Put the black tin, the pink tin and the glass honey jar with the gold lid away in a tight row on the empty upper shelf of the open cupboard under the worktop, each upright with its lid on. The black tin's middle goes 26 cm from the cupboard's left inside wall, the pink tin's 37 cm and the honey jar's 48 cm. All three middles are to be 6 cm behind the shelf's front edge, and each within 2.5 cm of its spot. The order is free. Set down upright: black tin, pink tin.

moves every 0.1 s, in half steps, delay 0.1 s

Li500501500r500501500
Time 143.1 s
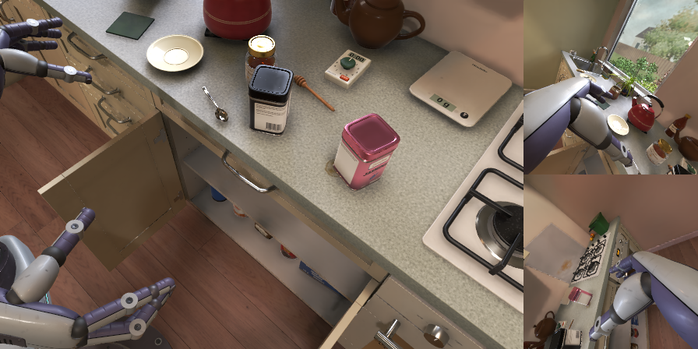C556 R461608292553526581576526441106t516488636i528615637m506616638r482616634 L422607378571543556558511419106t517512636i528385637m506384638r482384634

R507506485499504502500 L511506512499502502500t500498501m500501500r500502500
R516514465499512504500 L528514530495508504500t500491502i500505501m500503500
R524522441497520508500 L547524549493512507500t500496501i500503501m500502500
R530528429496524509500 L560530565491516511500t500501500i500499500
R533532419496526509500 L567534572491518511500i500498500
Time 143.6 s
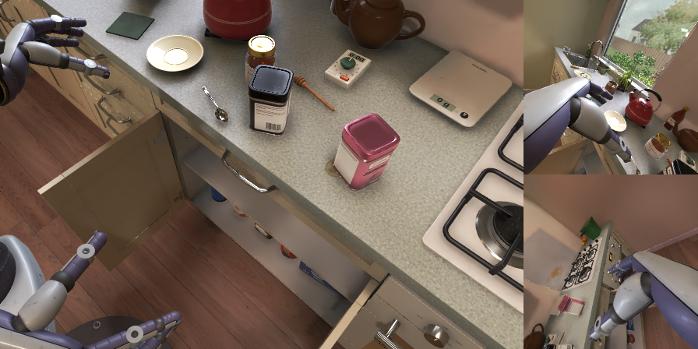C556 R466611282560529574569528433106t516488636i528615637m506616638r482616634 L430611386572548550552510415103t517507637i528389638m506386638r483386634

R535534417496528509500 L570536576489518510500
R535534417496530509500 L571538577489520510500
R531530423496528509500 L570540576491520511500
R526526434496524509500 L572540576492520509500
R520522447496518507500 L574542577491520506500
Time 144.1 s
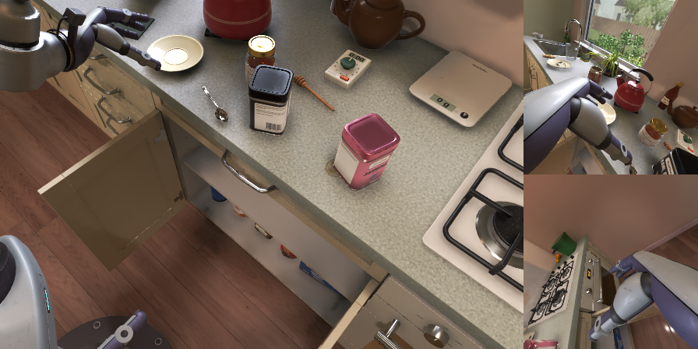C556 R476621258575538555545532417106t516488636i528615637m505616638r482616634 L451623407575559529533505406106t517510636i528387638m505386638r483386634

R511512469498512503500 L572544573493520507500
R506504487499506502500 L576548571494518506500
L576548563495516504500
L574548555496514502500
L563540543497510501500
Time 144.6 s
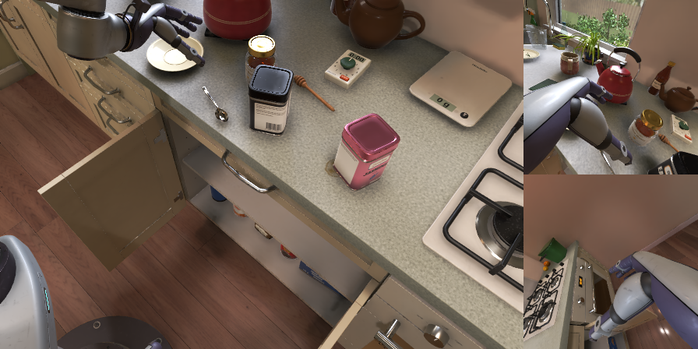C556 R478623254577540550540531414106t516488636i528615637m505616638r482616634 L471635424575564513517501401106t517510636i528387638m506386638r483386634

L549532527500506500500
L532518513500504500500
L516508505
hold
hold
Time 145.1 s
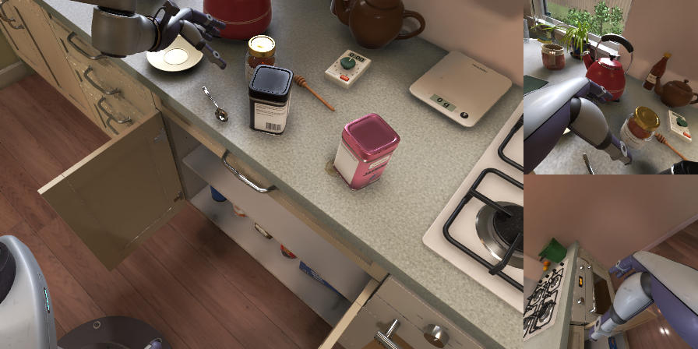C556 R478623254577539550540531414106t516488636i528615637m505616638r482616634 L478640428576565510514500401106t517510636i528387638m506386638r483386634

L503502499t500498501r500501500
L525514502t500493501i500505500m500506500r501506500
L549528506i499511500m500511500r501511500
L566538509t500494501i499507501m500499500r500505500
L569540511t500494502i500502501m500500501r500503500
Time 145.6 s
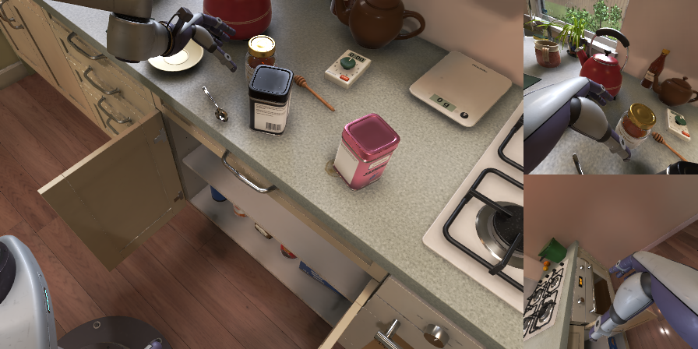C556 R478623254577539550540531414106t516488636i528615637m506616638r482616634 L487645429576565510513500401093t517504637i527396638m505393638r483395634

L563538510t500504500i500501500m500503500r500502500
L552530508t500501499i500501499m500504500r500503500
L540522505t500497498m500504499
L528516504t500499499i500502500m500503500
L515506503t500498499i500502500m500503500r500501500
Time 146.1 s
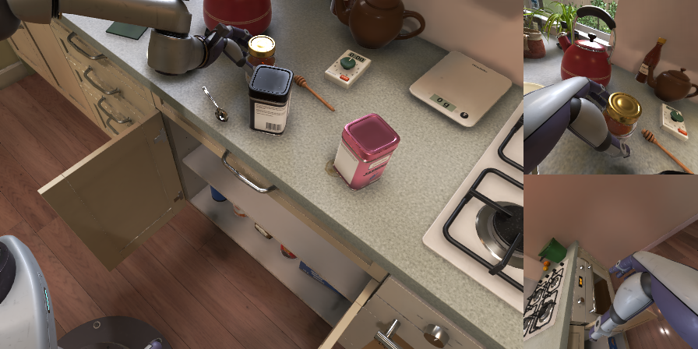C556 R478623254577540550540531414106t516488636i528615637m505616638r482616634 L500653431576565510514500401087t517501637i527397638m505396638r484397634

L504502501t500493501i500505500m500503500
Lt500481501i499510501m500506500
Lt500497500i500501500m500501500
Lt500506499i500499499m500502500r500503500
L500500500i500496499m500505500r500505500
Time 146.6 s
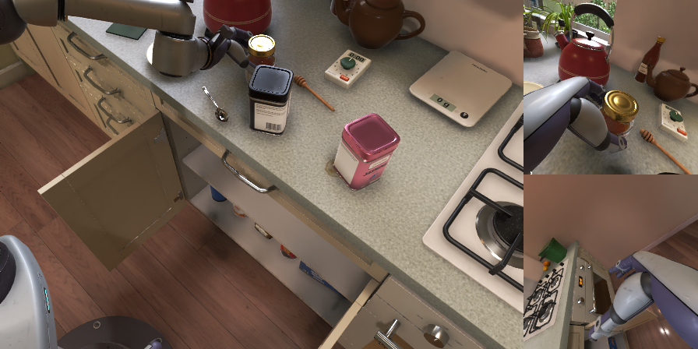C556 R478623254577540550540531414106t516488636i528615637m505616638r482616634 L501653431576565510514500401074t517492638i527402639m505401638r484398634

Lm500505500r500505500
Lm500505500r500505500
Lt500495500i500504500m500501499r501506500
Lt500481500i499512500m500504499
Lt501469498i499519500m500508499r500503500
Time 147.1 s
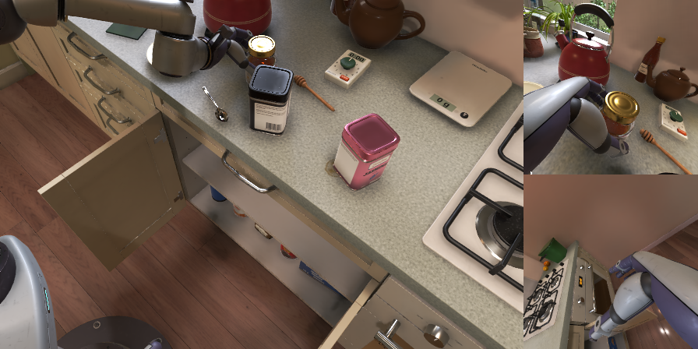C556 R478623254577540550541531414106t516488636i528615637m505616638r482616634 L501653431576565510514500401071t517493637i527404638m505406637r484407634

Lt501469496i499518499m500511499r500503500
Lt502469495i498520498m500514498r500504500
Lm500515498r500505500
L500498500
L500482500r500502500
L500464500r500504499
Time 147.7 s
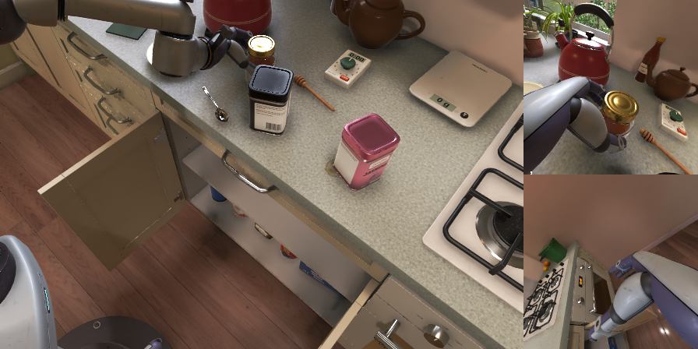C556 R478623254577540550541531414106t516488636i528615637m505616638r482616634 L501653431576565510514500401066t517490637i526407638m506407638r485412634

L500448500
L500446500
L500464500
hold
hold
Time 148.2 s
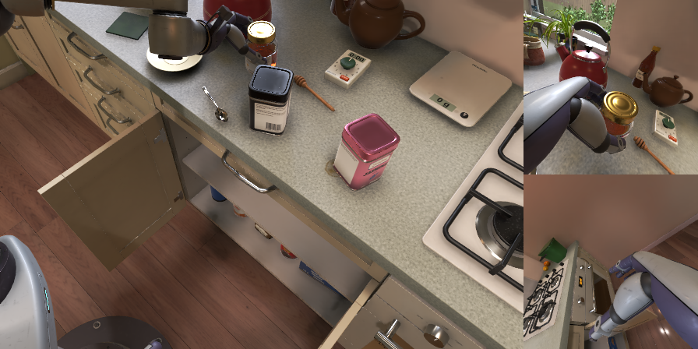C556 R478623254577540550540531414106t516488636i528615637m506616638r482616634 L501643431576565510514500401066t515490637i526407638m506407638r485413633

Lt504468495r500503500
L494496498
L472492491501500498500
L447488482
R498500499 L427484465
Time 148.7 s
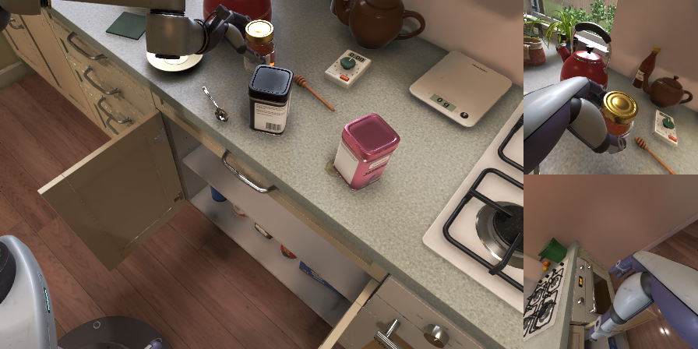C556 R478623254577540550541531414106t516488636i528615637m506616638r482616634 L497643430576564511514500401066t516490637i526407638m505408638r485413634

L420484448
L420486432
L427490422
L435494413499502502500
L444500406t505468495r500503500
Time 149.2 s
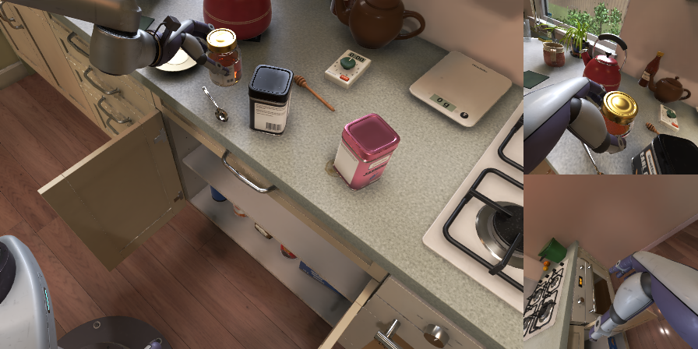C556 R478623254577540550540531414106t516488636i528615637m505616638r482616634 L477639414576564511514501401066t516490637i526407638m505408638r485413634

L452508402
L460516400499502502500
L469528401m500513497r500501500
L477542404500502500500
L490560410
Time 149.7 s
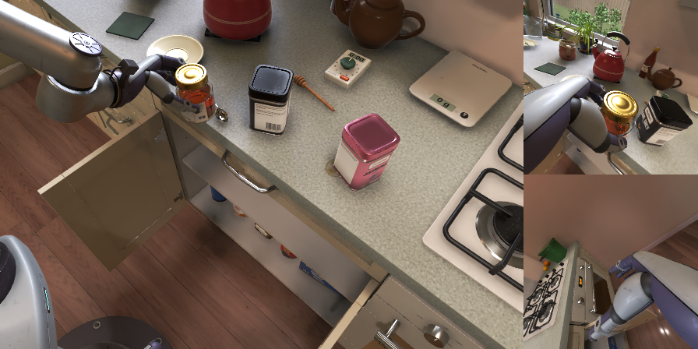C556 R478623254577540550540531414106t516488636i528615637m505616638r482616634 L466643390576564509512500401066t518490637i526407638m505408638r485414634

L501572422499502502500
L513582432499504502500
L519588441
L524590451499502502500
L527594458499502502500
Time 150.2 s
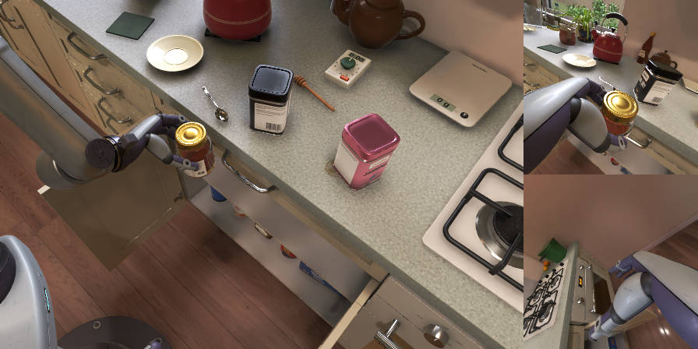C556 R478623254577540550540531414106t516488636i528615637m505616638r482616634 L468663369577564508510500400066t518490637i526407638m506408638r485413634

L531596463
L532596466500502500500
L533596471500504500500
L534596477t502468495
L538598482500504500500
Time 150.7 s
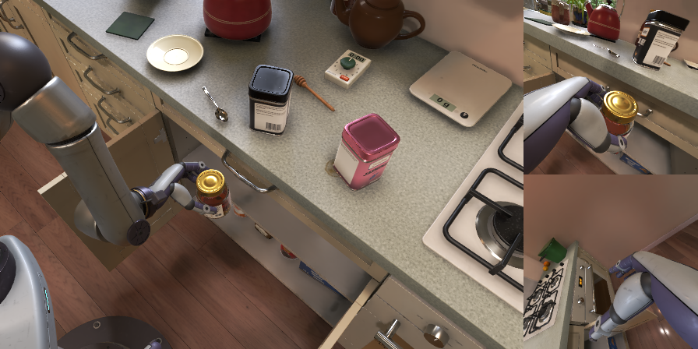C556 R478623254577540550540531414106t516488636i528615637m505616638r482616634 L477692359576564505507500400066t518490637i526407638m506408638r485413634

L540594486
L543596490500504500500
L543596492500504500500
L544592498499504502500
L548592500499504502500
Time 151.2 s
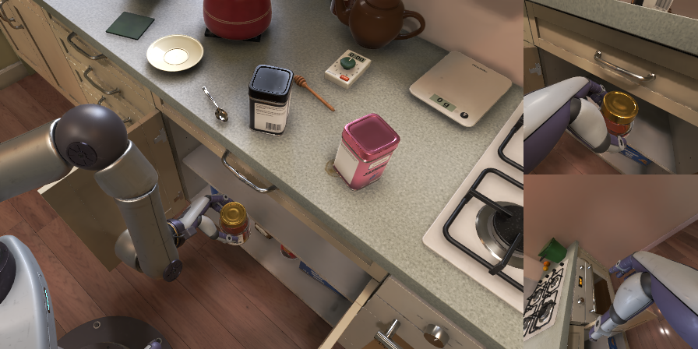C556 R478623254577540550540531414106t516488636i528615637m506616638r482616634 L488716356577564503504500400066t517490637i526407638m506408638r485413634

L550592504500506500500
L551590507500506500500
L552590512500504500500
L556586517500504500500
L560582525500506500500
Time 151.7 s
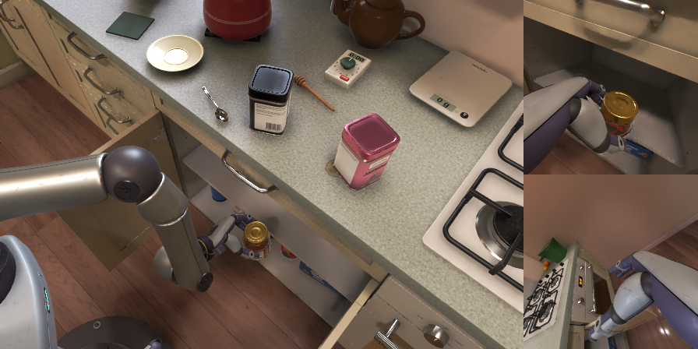C556 R478623254577540550540531414106t516488636i528615637m505616638r482616634 L503745357576564499499500400066t516490637i526407638m505408638r485413634

L564574534
L567558548500502500500
L566540560500502500500
L565522566
L558514564
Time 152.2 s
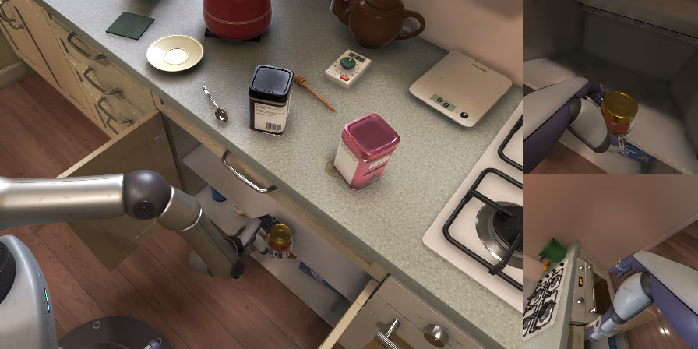C556 R478623254577540550541531414106t516488636i528615637m506616638r482616634 L521762369576565497496500400066t516490637i526407638m505408638r485413634

L553508558
L546508551
L538510541
L527514532
L516516520
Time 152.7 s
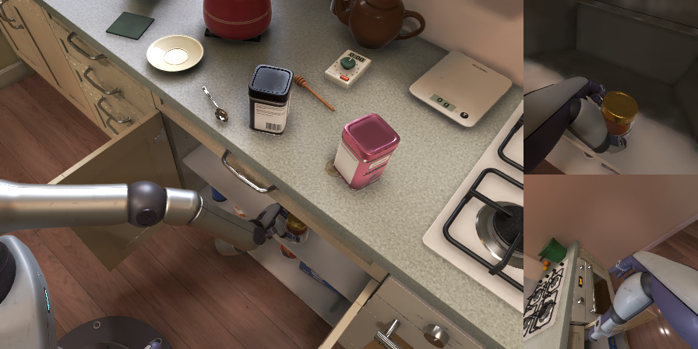C556 R478623254577540550541531414106t516488636i528615637m505616638r482616634 L532767382576565497496500400066t516490637i526407638m506408638r485413634

L509512508
L503508502
L500506500
hold
hold
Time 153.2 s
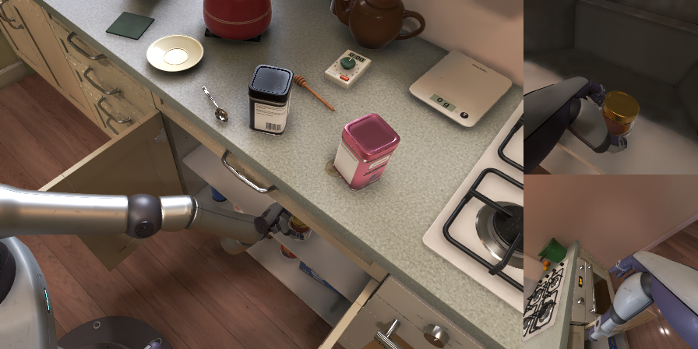C556 R478623254577539550540531414106t516488636i528615637m505616638r482616634 L534769384576565497496500400066t518490637i526407638m506408638r485413634

L499508497t502475497i499513499m500510498r499501500
Lt500492500i500505500m500503500
L498508499498500499500t500501500i500499500m500499500r500499500
Lt499501500i500499500m500498500r500498500
L497506498t499501500i500498500m500498500r500497500
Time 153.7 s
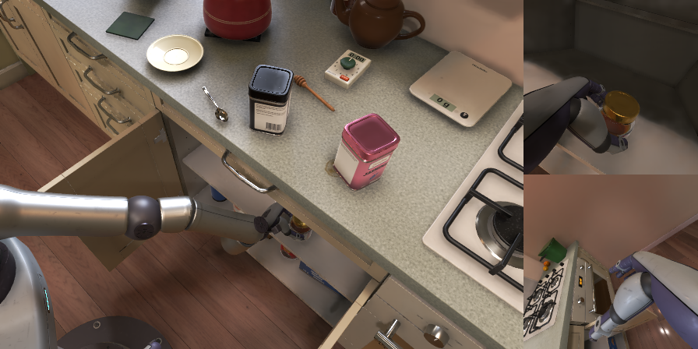C556 R478623254577540550541531414106t516488636i528615637m506616638r482616634 L534769384577564498496501400070t519493637i526406638m505407638r485413634

Lt499501500i500498500m500498500r500497500
Lt499505500i501495500m500494500r499493500
L500500500t499508500i501491500m500491500r499485500
Li501493500
Lt499503500
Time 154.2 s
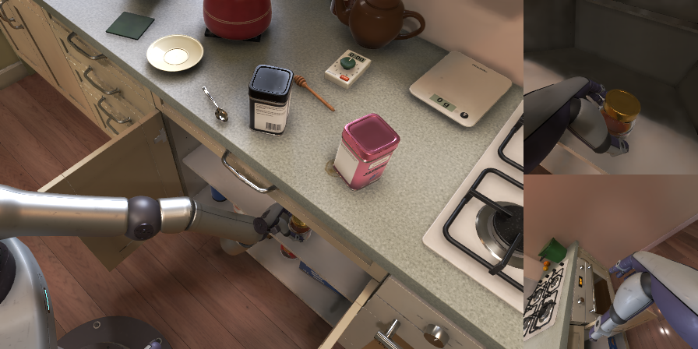C556 R478623254577540550541531414106t516488636i528615637m506616638r482616634 L534770384577564497496500400085t517500637i527398638m506399638r484400634

L497500501
L480498501m500499500
L460494503
L444490502
L430488502
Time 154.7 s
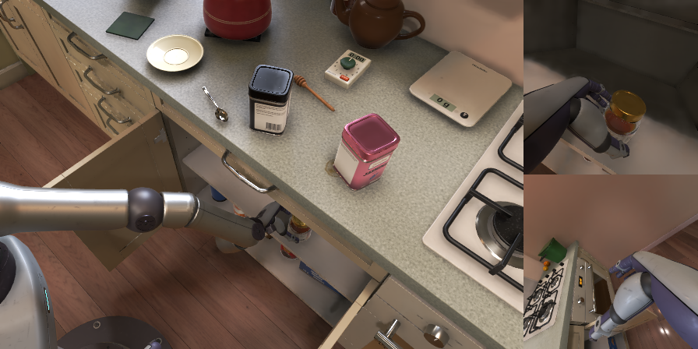C556 R478623254577540550541531414106t516488636i528615637m506616638r482616634 L530769384577564497496500400088t516501637i527396638m505396638r483396634

L424486503
L427488503
L437490502
L451494502
L475498503
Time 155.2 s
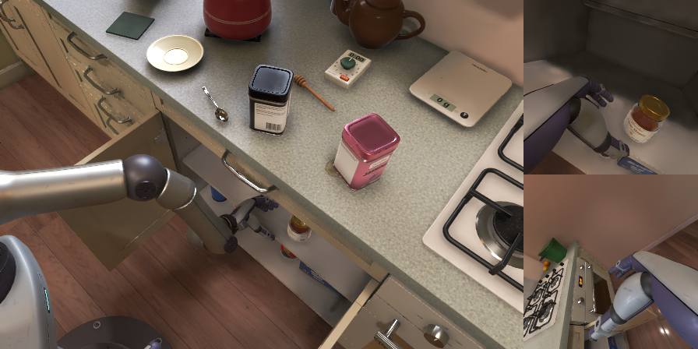C556 R478623254577540551541531414106t516488636i528615637m505616638r482616634 L510765384577564497496500400088t516501637i527396638m505396638r483396634

L492500502
hold
hold
L495480482500496500500t500504500i500497500m500496500r500496500
L490458465500490500500t500509499i501491500m500491500r499491500
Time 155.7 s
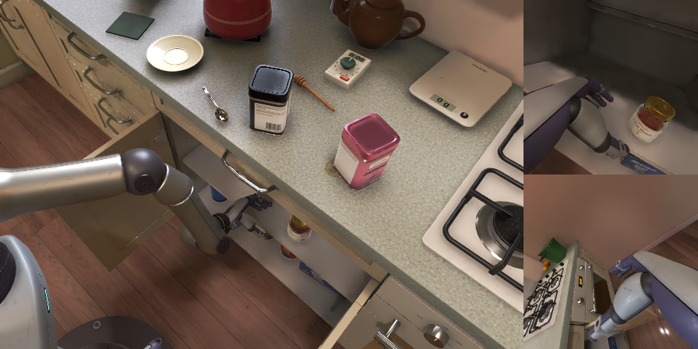C556 R478623254577540550541531414106t516488636i528615637m506616638r482616634 L507764383577564498497500400090t516502637i527395638m506395638r483395634

L488438449501486498500i501494501m500491500r499491500
L483426439501484498500t500505499i500495499
L481418433502482497500
L480416432501482496500
L480416435501482496500
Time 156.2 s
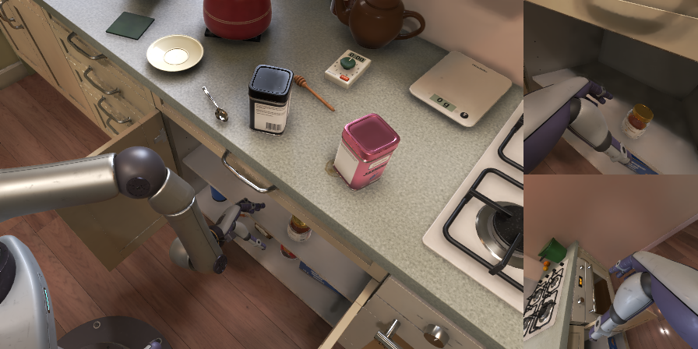C556 R478623254577540550540531414106t516488636i528615637m506616638r482616634 L503746370578562509511501401106t516510636i528387638m505386638r483386634

L480412435501482496500
L481412438502484497500
L483412439502484497500
L485410442502484494500
L487406444502484494500
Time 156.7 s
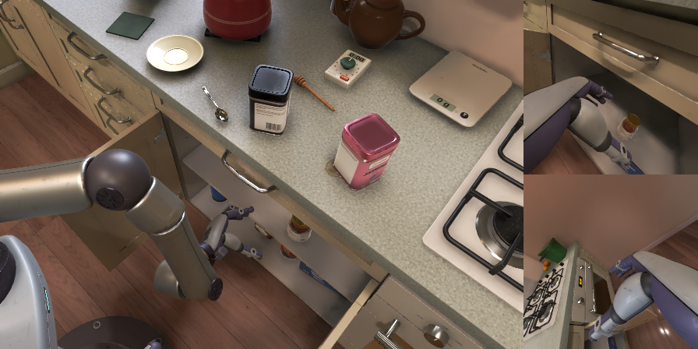C556 R478623254577540550540531414106t516488636i528615637m505616638r482616634 L498723353578559522526502403106t516510636i528387638m506386638r483386634

L492402450502486494500
L498400456502488494500
L505398467502488494500
L512396477503488492500
L520394484503490492500
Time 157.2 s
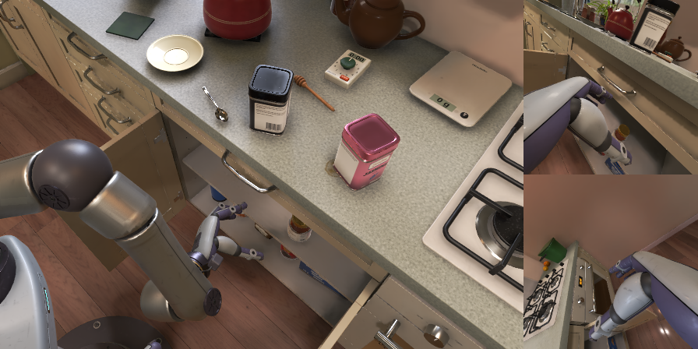C556 R478623254577540550540531414106t516488636i528615637m506616638r482616634 L497693342578553534539501408106t516510636i528387638m505386638r483386634

L525394490504492493500
L528396497503494495500
L532398502502494494500
L536398507503494492500
L541400510503494492500
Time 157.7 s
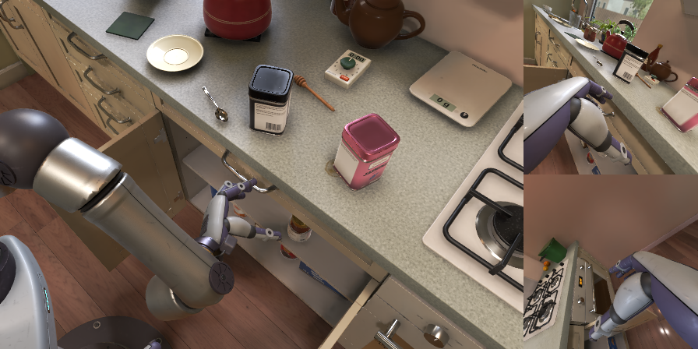C556 R478623254577540550540531414106t516488636i528615637m506616638r482616634 L505664342578548540546501411106t516510636i528387638m506386638r483386634

L545404515503496492500
L551410521503496492500
L557424525503496495500
L562440529503498495500
L555466526
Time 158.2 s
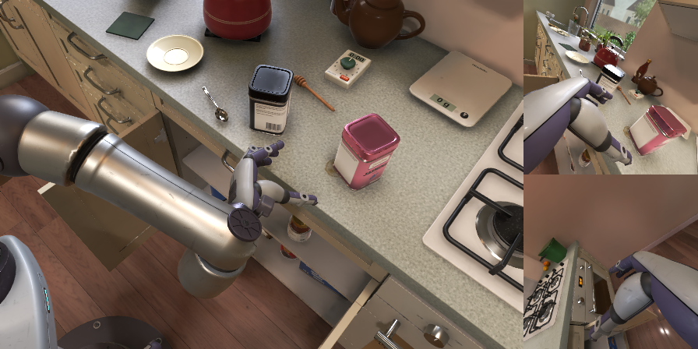C556 R478623254577540550540531414106t516488636i528615637m506616638r482616634 L518643347578544544549501413106t516510636i528387638m505386638r483386634

L542486523
L525496514501500498500
hold
hold
hold
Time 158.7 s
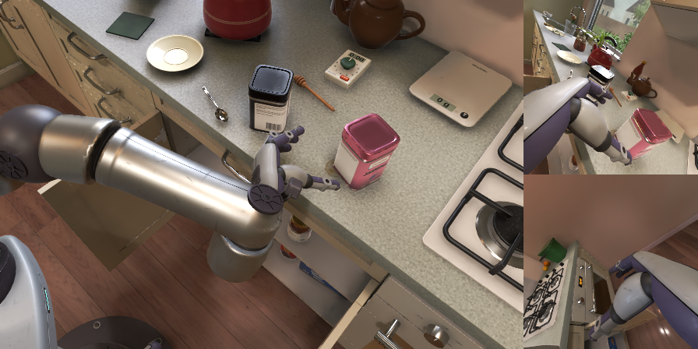C556 R478623254577540550540531414106t516488636i528615637m505616638r482616634 L525640351579543545549500413106t516510636i528387638m506386638r483386634

L526510507t500494501i500502500m500503500r500503500
L554520516t500492501i499507500m500505500r500505500
L569528526i500505500m500505500r500505500
R500500500 L571528530t500496500i500504500m500505500r500505500
L566526531t500500499m500501500r500505500
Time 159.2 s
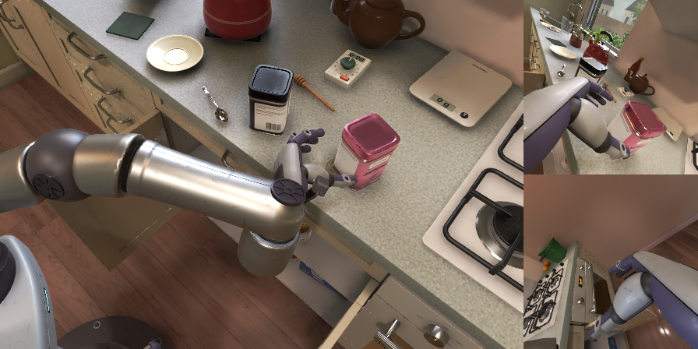C556 R478623254577540550540531414106t516488636i528615637m505616638r482616634 L539645356578543545550500413093t516502637i528393638m505392638r483392634

L555522526t500494501i500504501m500502501
L541516522t500499500i500502500m500503500
L528512516501500498500t500494501i500502500m500502500
L513506509t500487501i500506501m500504500
Lt500500499i500499500m500501500
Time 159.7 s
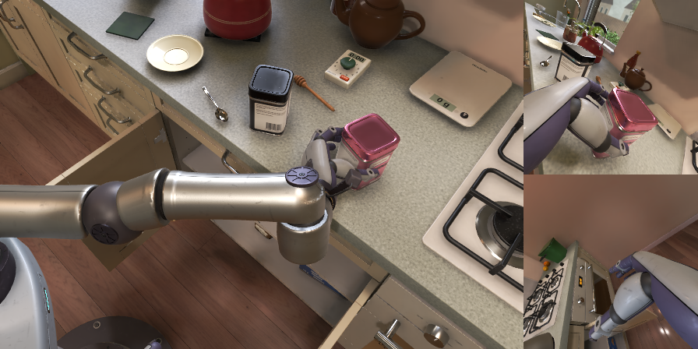C556 R478623254577540550540531414106t516488636i528615637m505616638r482616634 L548650360578543545550500413085t517497638i527396638m505395638r483395634

L502496501t500507499i500499499
Li500498499
hold
Lt500497500i500502500m500503500r500503500
Lt500495500i500505500m500505500r500505500
Lm500505500r500505500
